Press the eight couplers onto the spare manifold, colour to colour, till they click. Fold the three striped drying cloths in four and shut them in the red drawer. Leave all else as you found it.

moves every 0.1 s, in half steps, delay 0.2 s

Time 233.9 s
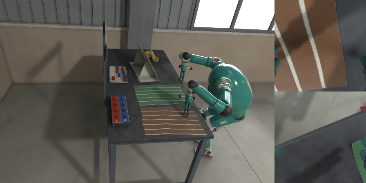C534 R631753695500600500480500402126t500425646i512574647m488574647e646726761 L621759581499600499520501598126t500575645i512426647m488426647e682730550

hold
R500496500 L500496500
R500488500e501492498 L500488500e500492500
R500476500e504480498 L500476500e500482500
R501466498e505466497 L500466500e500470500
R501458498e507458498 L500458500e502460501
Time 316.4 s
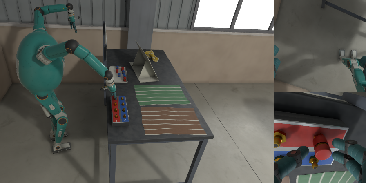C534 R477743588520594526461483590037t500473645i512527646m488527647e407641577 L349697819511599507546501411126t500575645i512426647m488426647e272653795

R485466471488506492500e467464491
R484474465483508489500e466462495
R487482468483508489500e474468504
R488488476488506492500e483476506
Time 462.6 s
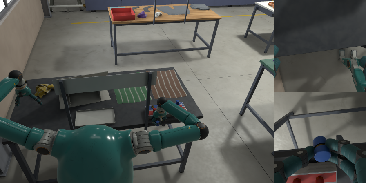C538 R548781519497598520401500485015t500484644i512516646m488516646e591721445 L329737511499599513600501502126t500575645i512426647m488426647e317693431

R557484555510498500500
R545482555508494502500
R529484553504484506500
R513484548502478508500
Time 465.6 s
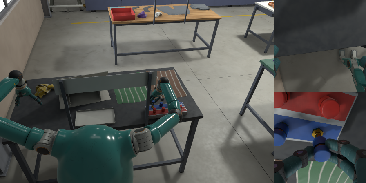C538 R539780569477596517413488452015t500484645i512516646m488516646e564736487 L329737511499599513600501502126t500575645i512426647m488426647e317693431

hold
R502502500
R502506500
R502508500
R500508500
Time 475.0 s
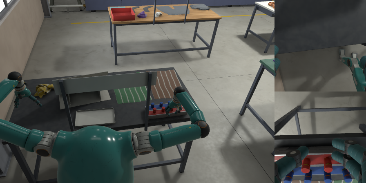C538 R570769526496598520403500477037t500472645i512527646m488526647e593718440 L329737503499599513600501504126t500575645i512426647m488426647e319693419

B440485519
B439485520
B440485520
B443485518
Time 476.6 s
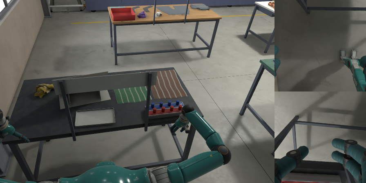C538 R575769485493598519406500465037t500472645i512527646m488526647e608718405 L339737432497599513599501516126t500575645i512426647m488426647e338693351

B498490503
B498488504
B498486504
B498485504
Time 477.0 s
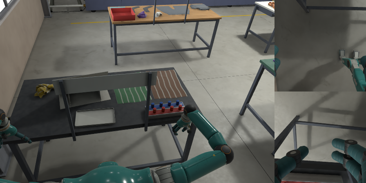C538 R578769486493598519407500464037t500472645i512527646m488526647e612718406 L342737431497599513599501517126t500575645i512426647m488426647e343693349

B497484505
B497483506
B497481506
B497480506
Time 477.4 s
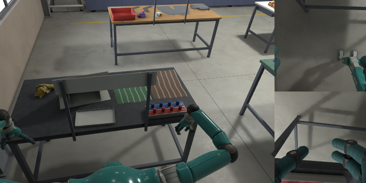C538 R583769487493598519407500463037t500472645i512527646m488526647e618718408 L348737429497599513598501519126t500575645i512426647m488426647e350693347

B496479506
B496478507
B496476507
B496475508
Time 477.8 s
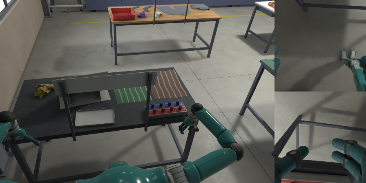C538 R590769489492598519408500461037t500472645i512527646m488526647e626718411 L356737426496599513598501520126t500575645i512426647m488426647e360693345

B496474508
B496473508
B495472509
B495471509
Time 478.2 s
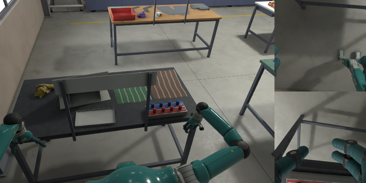C538 R598769492492598519409500459037t500472645i512527646m488526647e637718414 L365737423496599513597501523126t500575645i512426647m488426647e372693342

B495470509
B495468509
B495468510
B494467511
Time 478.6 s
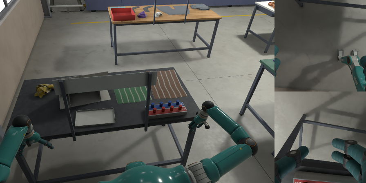C538 R607769495491598519410500456037t500472645i512527646m488526647e648718419 L376737420496599513597501525126t500575645i512426647m488426647e385693339

B494466511
B494465510
B494465510
B494464511
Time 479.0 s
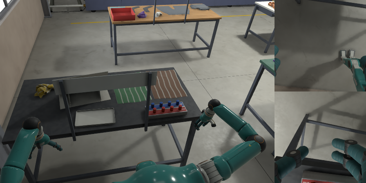C538 R617769499491598518411500454037t500472645i512527646m488526647e661718424 L389737417495599513596501528126t500575645i512426647m488426647e401693336

B494463512
B494463512
B494462512
B494461512
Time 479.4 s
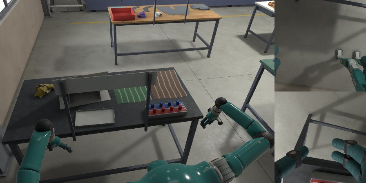C538 R628769504490598518413500451037t500472645i512527646m488526647e675718431 L403737414495599512595501532126t500575645i512426647m488426647e418694334

B494461512
B494461512
B494460512
B493459512
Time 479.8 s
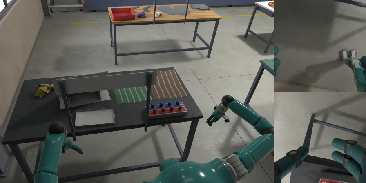C538 R640769510489598518415500447037t500472645i512527646m488526647e689718438 L419737412495599512594501535126t500575645i512426647m488426647e436694332

B493459512
B493459513
B493459513
B494459513
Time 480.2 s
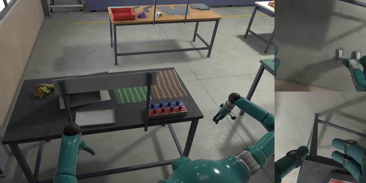C538 R653769516489598517417500444037t500472645i512527646m488526647e704718446 L435737410494599512592501539126t500575645i512426647m488426647e455694331

B494458513
B493458513
B493459513
B493459513
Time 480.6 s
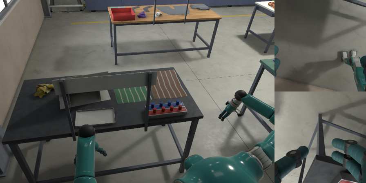C538 R664769523488598517419500441037t500472645i512527646m488526647e719718455 L451737408494599512591501542126t500575645i512426647m488426647e475694330

B493459512
B493459512
B494459513
B494458513
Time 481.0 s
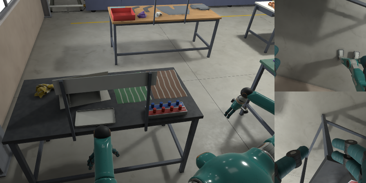C538 R676769530487598516422500438037t500472645i512527646m488526647e733718465 L467737407493599512589501546126t500575645i512426647m488426647e494694330

B493459513
B493460512
B494460512
B494461512
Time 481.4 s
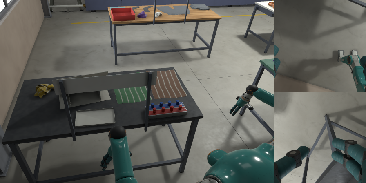C538 R688769538487598516424500435037t500472645i512527646m488526647e747718475 L484737407493599511587501549126t500575645i512426647m488426647e513694331

B494461512
B494462512
B494462512
B493463512
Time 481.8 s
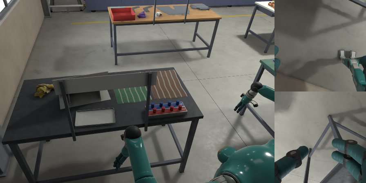C538 R698769546486598515426500432037t500472645i512527646m488526647e760718485 L499737408492599511585501552126t500575645i512426647m488426647e531694333

B493463511
B494464511
B495465511
B495466510
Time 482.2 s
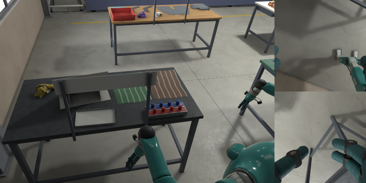C538 R708769553486598515429500430037t500472645i512527646m488526647e772718494 L514737408492599511583501555126t500575645i512426647m488426647e548694334

B494466510
B494467510
B495468510
B495469510
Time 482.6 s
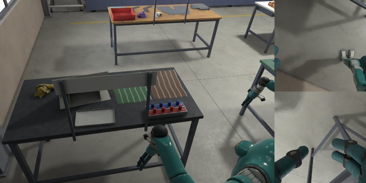C538 R717769561485598514431500428037t500472645i512527646m488526647e782718504 L527737410492599510582501558126t500575645i512426647m488426647e564694337

B495470509
B495472509
B496473508
B496473508
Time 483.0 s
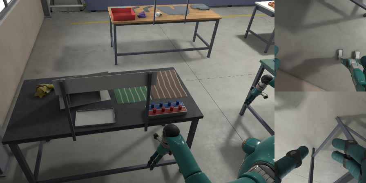C538 R724769568485598514433500426037t500472645i512527646m488526647e791718512 L539737411491599510580501560126t500575645i512426647m488426647e578694339

B496474508
B496476508
B496477507
B496478507
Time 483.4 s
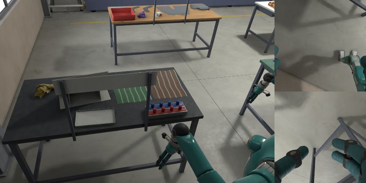C538 R731769574484598513435500424037t500472645i512527646m488526647e799718520 L550737413491599510578501562126t500575645i512426647m488426647e590693342

B496479506
B497481506
B497482506
B497483505
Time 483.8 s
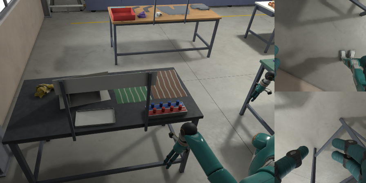C538 R736769579484598513437500423037t500472645i512527646m488526647e805718526 L558737414491599510577501564126t500575645i512426647m488426647e599693344

B497484505
B498486504
B498487504
B498489504
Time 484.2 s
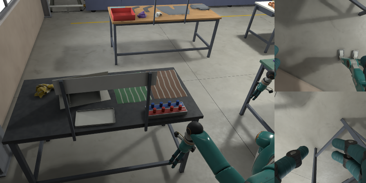C538 R740769583484598513438500422037t500472645i512527646m488526647e809718531 L565737415491599510576501565126t500575645i512426647m488426647e606693346

B498490503
B498491502
B499492502
B499494502
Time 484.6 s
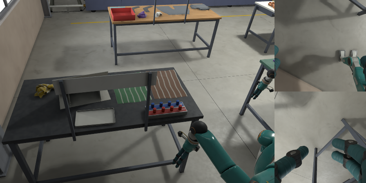C538 R742769585484598513439500421037t500472645i512527646m488526647e812718534 L569737416491599510576501566126t500575645i512426647m488426647e611693347

B499496502
B500497501
hold
hold
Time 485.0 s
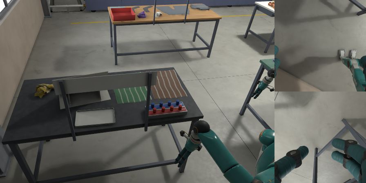C538 R743769587484598513439500421037t500472645i512527646m488526647e813718536 L571737417491599509575501566126t500575645i512426647m488426647e613693348

B500499501
B500497502
B500496503
B501494503
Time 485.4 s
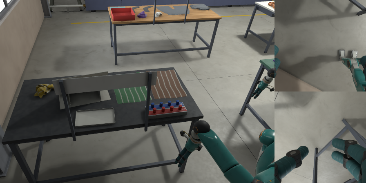C538 R743769587484598513439500421037t500472645i512527646m488526647e813718537 L571737417491599509575501566126t500575645i512426647m488426647e614693348

B502493504
B502491505
B502490506
B502489506
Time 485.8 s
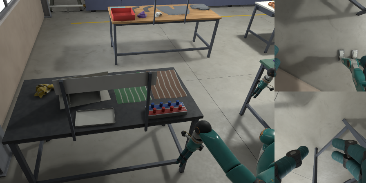C538 R743769589484598513440500420037t500472645i512527646m488526647e814718540 L573737417490599509574501567126t500575645i512426647m488426647e617693349

B503487507
B503486508
B503484509
B504483510
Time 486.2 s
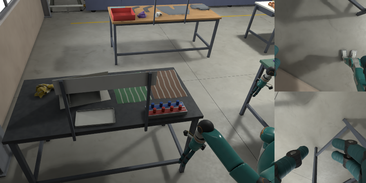C538 R743769594483598512442500419037t500472645i512527646m488526647e815718546 L576737418490599509573501568126t500575645i512426647m488426647e622693351

B504482511
B504481512
B504479512
B505478512
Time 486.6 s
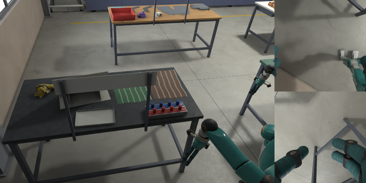C538 R743769601483598512444500417037t500472645i512527646m488526647e816718556 L581737420490599509571501571126t500575645i512426647m488426647e629694354

B505477513
B506476514
B506475515
B506474516
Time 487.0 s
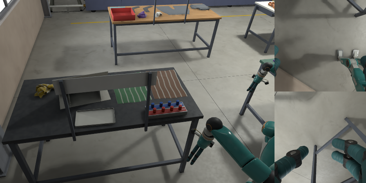C538 R742769609483598511448500415037t500472645i512527646m488526647e816718567 L588737422490599509568501573126t500575645i512426647m488426647e638694359

B506472516
B506471517
B506470517
B507469518
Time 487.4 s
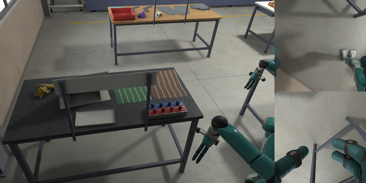C538 R740769619482598510452500412037t500472645i512527646m488526647e817718582 L595737425489599508564501577126t500575645i512426647m488426647e648694364

B507468518
B507468519
B508467520
B508466520
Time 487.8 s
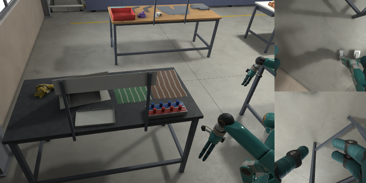C538 R737769631482598509457500410037t500472645i512527646m488526647e816718598 L603737430489599507560501580126t500575645i512426647m488426647e660694372

B508465520
B508464521
B508463521
B508463522
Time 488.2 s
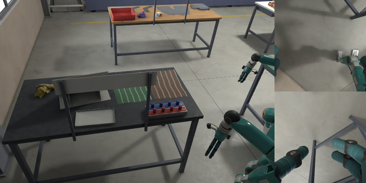C538 R734769644481598508462500407037t500472645i512527646m488526647e814718616 L612737435488599507555501583126t500575645i512426647m488426647e673694381

B509462522
B509462522
B509461522
B509461523
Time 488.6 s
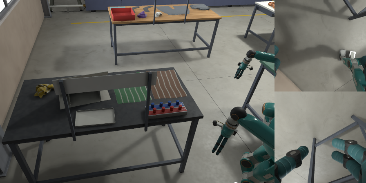C538 R729769658481598507468500405037t500472645i512527646m488526647e811718635 L622737441488599506549501587126t500575645i512426647m488426647e686694391

B509460524
B509460524
B509460524
B509460523
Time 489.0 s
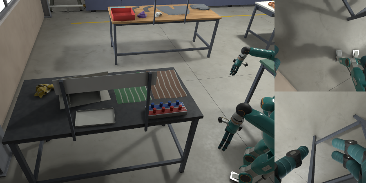C538 R723769672480598505475500403037t500472645i512527646m488526647e807718655 L631737448488599505543501590126t500575645i512426647m488426647e699694403

B509459523
B509459524
B510459524
B510459524
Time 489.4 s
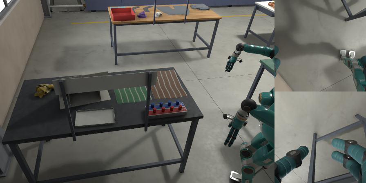C538 R716769686480598504482500402037t500472645i512527646m488526647e800718675 L640737456487599504537501593126t500575645i512426647m488426647e711694416

B510459524
B509459524
B509458524
B509459524
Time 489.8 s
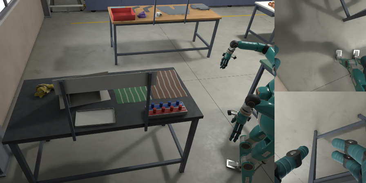C538 R707769700480598502489500401037t500472645i512527646m488526647e793718695 L649737465487599503530501595126t500575645i512426647m488426647e722694430

B509459524
B509459524
B510460524
B510461523
